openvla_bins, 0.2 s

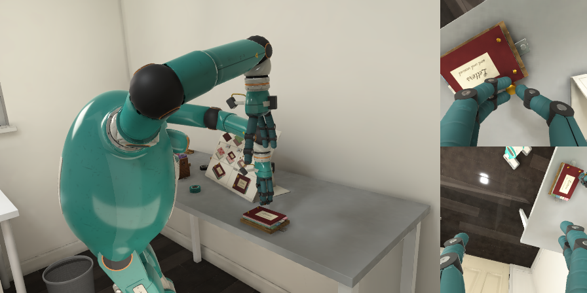R 98 8 838, 7 97 24, 46 -25 85, 126, tips 0 -75 146, 12 74 147, -12 74 147. L 154 188 1200, 6 97 24, -23 -23 95, 6, tips 0 11 145, 12 -11 146, -12 -12 146. Base. Camera 539, -6 -97 -24

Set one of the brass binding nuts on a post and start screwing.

128 128 128 128 128 128 255 128 128 128 128 128 128 128 128 128 125 129 129 128 128 128 0 128 128 128 128 128 128 128 128 128 128 128 128
